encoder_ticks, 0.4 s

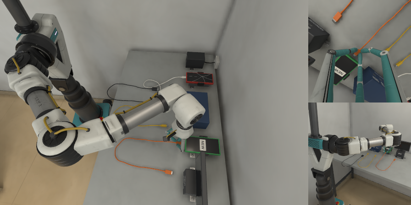R joints 105 57 -99 88 95 -89 -64, 642 -415 50, -4 0 -100, -9 100 0, 9, tips 0 -14 199, 8 6 199, -7 6 199. Torso joints 252. Base. Camera 553 -658 781, -1 54 -84, 100 -3 -3
3238,2695,916,3052,3126,1039,1318,9,0,-14,199,8,6,199,-7,6,199,252,0,0,2048

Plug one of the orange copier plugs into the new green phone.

3234,2682,919,3027,3127,1039,1307,0,0,-6,197,2,1,196,-1,0,196,252,0,0,2048
